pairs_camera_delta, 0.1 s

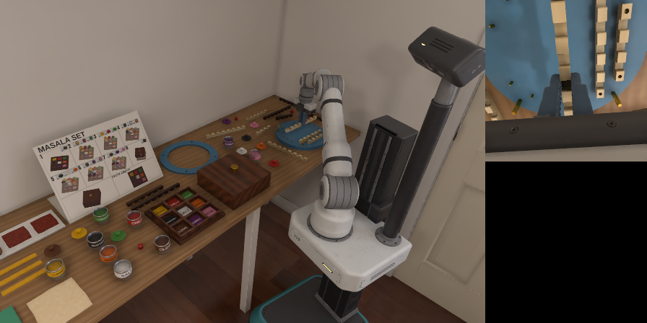R 302 -200 1860, -5 81 58, 66 46 -59, 11. Base. Camera 1859, 5 -81 -58

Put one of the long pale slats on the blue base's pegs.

position x=+0 y=+0 z=-1 grip=-11 | base forward=-22 left=+3 turn_left=+2.1
